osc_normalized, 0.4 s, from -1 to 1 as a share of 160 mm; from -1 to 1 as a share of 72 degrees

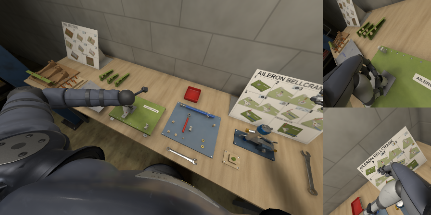R 462 -384 358, 58 69 -43, 63 -72 -29, 96, tips 15 -12 123, 21 106 124, 4 106 125, -13 107 122, -28 104 102. L 438 329 51, 0 0 -100, -60 -80 0, 2, tips 18 -34 106, 18 -58 108, 7 -44 66, -10 -40 58, -21 -41 53. Base. Head 17 56. Camera 119 20 612, 54 16 -83, 29 -96 0

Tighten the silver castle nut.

[0.000, 0.000, 0.000, 0.000, 0.000, 0.000, -1.00, 0.000, 0.000, 0.000, 0.000, 0.000, 0.000, 0.000, 0.000, 0.000, 0.000, 0.000, 0.000, 0.000, 0.000, 0.000, 0.010, 0.001, -0.006, 0.001, 0.001, -0.566, 1.00, 0.004, -0.034, -0.024, 0.008, 0.031, -0.024, 0.000, -0.003, -0.006, -0.005, -0.010, -0.012, -0.001, -0.003, -0.006, 0.000, 0.000, 0.000, 0.000, 0.000]
